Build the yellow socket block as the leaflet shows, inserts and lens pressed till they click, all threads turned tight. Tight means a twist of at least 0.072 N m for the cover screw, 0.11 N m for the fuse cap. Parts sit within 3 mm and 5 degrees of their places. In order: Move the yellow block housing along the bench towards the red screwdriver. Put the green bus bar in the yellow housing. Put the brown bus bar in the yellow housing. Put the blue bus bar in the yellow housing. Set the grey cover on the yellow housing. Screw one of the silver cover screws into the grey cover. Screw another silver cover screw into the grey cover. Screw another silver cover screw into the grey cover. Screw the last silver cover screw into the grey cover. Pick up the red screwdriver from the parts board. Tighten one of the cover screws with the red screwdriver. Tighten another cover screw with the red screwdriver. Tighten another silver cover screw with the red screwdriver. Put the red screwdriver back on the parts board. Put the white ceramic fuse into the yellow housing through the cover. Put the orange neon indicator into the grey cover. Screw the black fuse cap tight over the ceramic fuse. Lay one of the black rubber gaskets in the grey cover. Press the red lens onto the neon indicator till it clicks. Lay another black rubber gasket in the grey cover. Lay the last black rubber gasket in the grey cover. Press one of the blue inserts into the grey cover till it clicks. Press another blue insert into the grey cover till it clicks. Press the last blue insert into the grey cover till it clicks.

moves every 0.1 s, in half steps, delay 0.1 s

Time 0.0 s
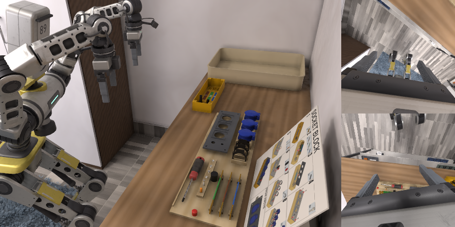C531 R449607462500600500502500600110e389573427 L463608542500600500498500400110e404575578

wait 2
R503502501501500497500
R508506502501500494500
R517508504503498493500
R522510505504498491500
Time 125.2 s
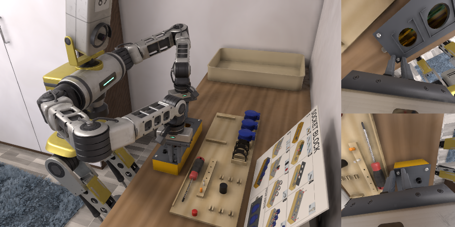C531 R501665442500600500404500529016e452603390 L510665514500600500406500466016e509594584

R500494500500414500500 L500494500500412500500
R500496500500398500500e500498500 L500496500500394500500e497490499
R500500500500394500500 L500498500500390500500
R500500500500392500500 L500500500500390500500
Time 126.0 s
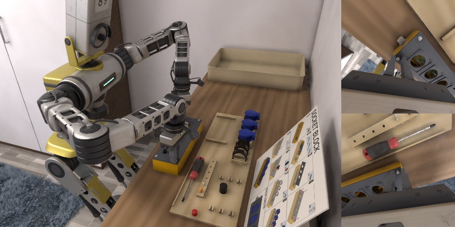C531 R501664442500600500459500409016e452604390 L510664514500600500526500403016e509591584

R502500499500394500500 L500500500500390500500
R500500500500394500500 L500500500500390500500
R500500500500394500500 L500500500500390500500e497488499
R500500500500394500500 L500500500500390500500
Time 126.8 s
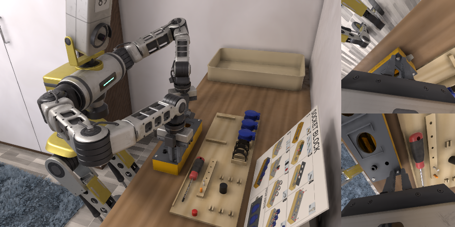C531 R501664442500600500593500463016e452606389 L510664514500600500594500535016e508587583

R500500500500392500500 L500500500500390500500
R500500500500392500500 L500500500500390500500
R500502500500394500500 L500500500500390500500e494486494
R500500500500394500500e501498502 L500500500500390500500
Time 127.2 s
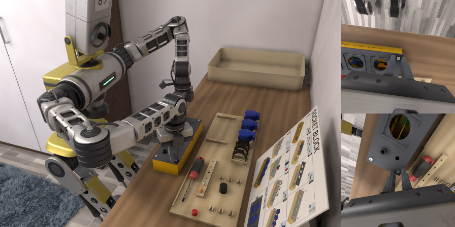C531 R501664442500600500591500542016e452606389 L510664514500600500537500593016e508585582

R498500501500394500500 L499500498500390500500
R500500500500394500500 L500500500500390500500
R500500500500392500500 L500500500500390500500
R500502500500392500500 L500502500500390500500e503506501
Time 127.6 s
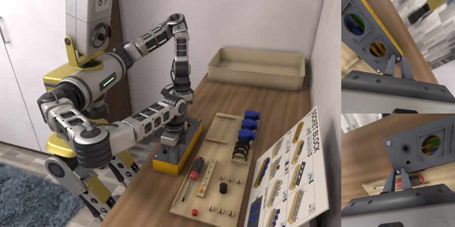C531 R501664442500600500533500595016e452607389 L510664514500600500456500590016e507582581

R500504500500400500500 L498504501501396502500
R500504500500438500500 L501504502501436502500
L500502500500478500500
L500500500
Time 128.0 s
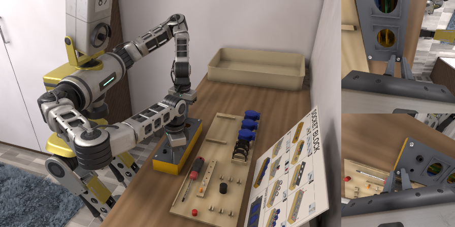C531 R501665442500600500475500597016e452608389 L510665514500600500413500550016e507582581

hold
hold
hold
R500500500500500500484 L500500500500500500484
hold
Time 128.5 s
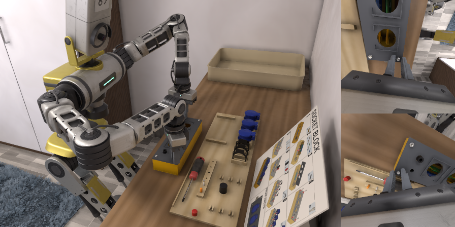C531 R501665442500600500475500597014e452608389 L510664514500600500413500550016e507582581

hold
hold
R500500500500508500500 L500502500500508500500
R500500500500544500500 L500502500500546500500
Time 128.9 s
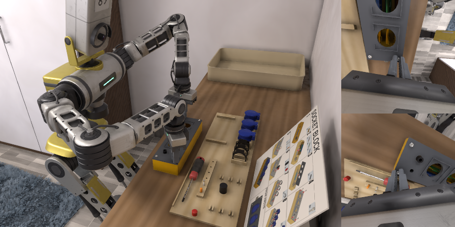C531 R501665442500600500476500597007e452608389 L510664514500600500413500550007e507582581

R500500500500584500500e501492502 L500502500500588500500
R500500500500602500500 L500502500500606500500
R500500500500606500500 L500500500500610500500e502510503
R500500500500608500500 L500500500500610500500
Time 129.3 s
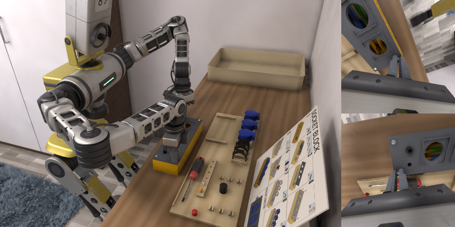C531 R501665442500600500537500593007e452607389 L510664514500600500461500592007e508585582

R500500500500608500500 L500500500500610500500
R500500500500606500500 L500500500500610500500e502508503
R500500500500606500500 L500500500500610500500
R500500500500606500500e501490502 L500500500500610500500
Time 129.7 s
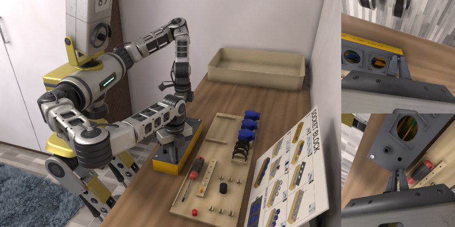C531 R501665442500600500593500537007e452607389 L510665514500600500542500591007e508587582

R500500500500608500500 L500500500500610500500
R500500500500608500500 L500500500500610500500e501508506
R500500500500606500500 L500500500500610500500
R499500498500606500500 L500500500500610500500e501508506
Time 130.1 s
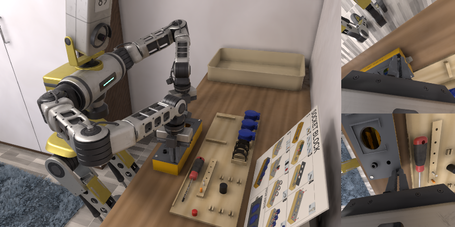C531 R501665442500600500591500458007e452606389 L509665514500600500595500530007e509589583

R499500498500608500500 L501500502500610500500
R500500500500608500500 L501500502500610500500e500506504
R500500500500606500500 L501500502500610500500
R500500500500606500500 L500500500500610500500
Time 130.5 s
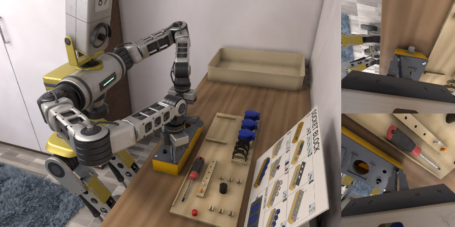C531 R501665442500600500533500405007e452606390 L510665514500600500587500450007e509591584

R500500500500606500500 L500500500500610500500e501504502
R500500500500608500500 L500500500500610500500
R500500500500608500500e501490502 L500500500500610500500
R500500500500606500500 L500500500500610500500
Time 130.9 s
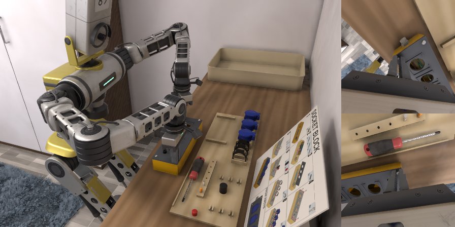C531 R501665442500600500454500411007e452605390 L509665514500600500521500402007e509593584

R500500500500606500500 L500500500500612500500
R500500500502608499500 L500500500500610500500e500504500
R500500500500608500500 L500500500500610500500
R500500500500608500500 L500500500500612500500
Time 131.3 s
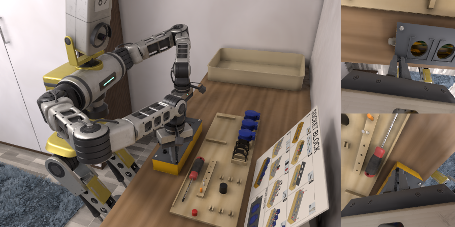C531 R501665442500600500404500472007e452604390 L510665514500600500442500418007e510594584

R500500500500600500500e500490500 L500500500500604500500e500504500
R500500500500562500500 L500500500500566500500
R500500500500522500510 L500500500500524500510
R500500500500506500509 L500500500500504500509
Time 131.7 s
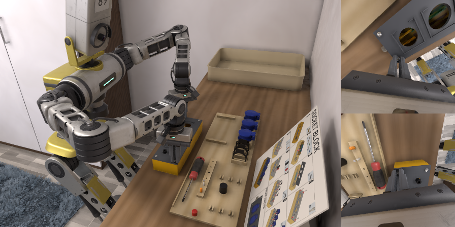C531 R501665442500600500404500528007e452603390 L510665514500600500406500466008e510595585

hold
hold
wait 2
R500482500 L500484500
R500468500502496499540 L499466498500498500527
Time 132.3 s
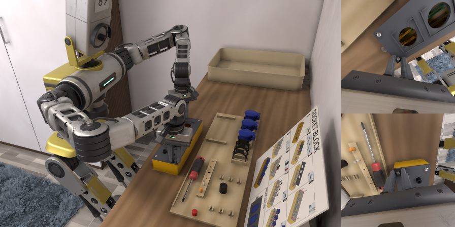C531 R501665442500600500404500529016e452603390 L510665514500600500406500466016e510595585

R499466498505482497540 L500460493498486501500
R496474498510466494540 L502464487497470502500
R491486496520440487540 L504476476493444504500
R488496496527418479540 L507488465493420507500e504486483
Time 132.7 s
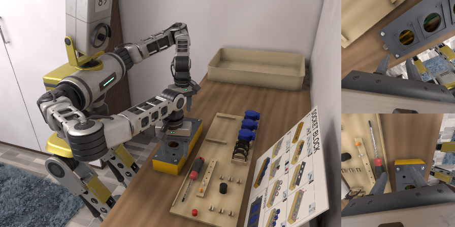C531 R500658442502600504401502516062e449601388 L510657512499600499410499456043e509592585

R487498494526408470518 L507496458490404511500e505486478
R486498492525404464500 L508498455491394512500e507492481
R486498492522404456500 L507500454492390517500e508494479
R486498492521408450500 L507500454493392519500e507494477
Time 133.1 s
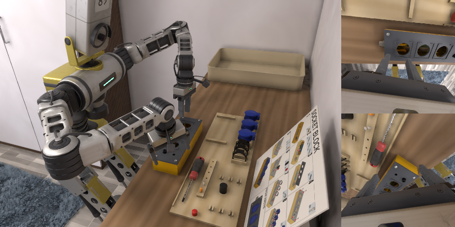C531 R497657441512595528414524454110e435608380 L511655504496599490460490409043e510590581

R486496492518412445500 L508500455494394520500e506496480
R487494494515416441500 L508500455493396523500e505494478
R487494494512420436500e438534491 L508500455495396526500e505492478
R488494491511426430500e439546496 L508498455496398528500e504492476
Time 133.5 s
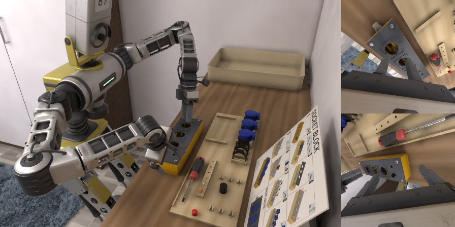C531 R494656439522582553476557421110e419614375 L513655494492598480540485409043e511589575

R487496490508432425500e441540499 L506498456497400530500e504494476
R487494490506438421500e445534503 L507498458498402532500e504494476
R488496491504446422500e449526505 L507500458499406533500e503492475
R488504491501452422500e455518504 L506500461499412533500e502492477
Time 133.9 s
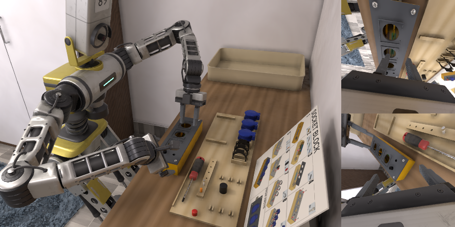C531 R491655437530563571549554431110e407623375 L514655484488595471593500463043e512587570

R488512491501456422500e462524507 L506498461500412535500e502492477
R489530493501462429500e475534509 L507498458502406541500e503492475
R489546493502470442500 L508498455502402546500e501492471
R493552497501482467500 L508498453504402549500e500490469
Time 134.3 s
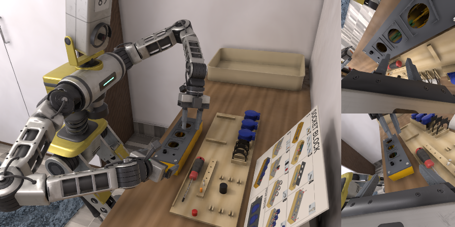C531 R489658435536543583588514455110e399628376 L516655475485592463591527530043e513585564

R496544500499492487500 L508498453505402551500
R498526501 L508498455505402553500
L508498455507404557500
L508498455508408559500
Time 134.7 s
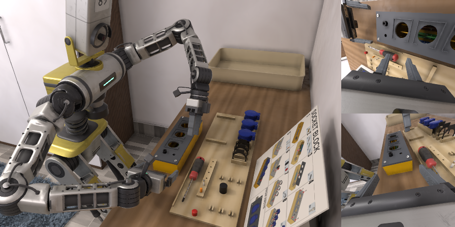C531 R488667435535537586593500462110e398633378 L517654465482587453532550581043e513583557

L507498454507410561500
L507498454509410565500
L508500455510412566500
L508506455512416565500
